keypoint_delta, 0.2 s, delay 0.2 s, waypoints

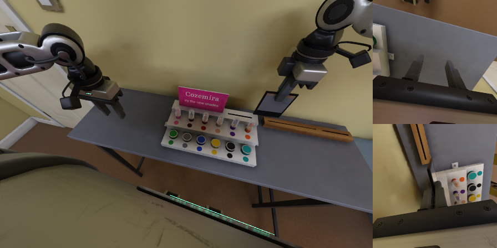R 293 271 295, 5 100 -1, -23 0 -97, 4. L -243 322 269, 0 100 0, -97 0 24, 48. Base. Head 18 55. Camera 443, 0 82 57, 100 0 0

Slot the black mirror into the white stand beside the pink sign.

R419502512501500496503500504 L499501499501501504501500504 B500500500 E499499
